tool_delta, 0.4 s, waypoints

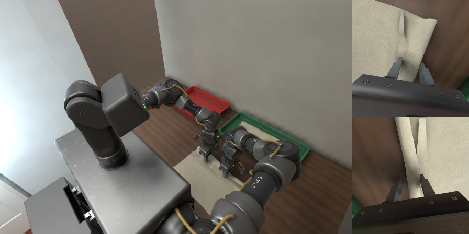R 196 918 516, 0 100 0, -73 0 -68, 45. L 107 915 612, 0 100 -1, 73 0 68, 43. Base. Camera 1755, -6 68 73, 100 9 0

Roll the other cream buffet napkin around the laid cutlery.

R499499500500500499497 L501501503500501500494 B499500500
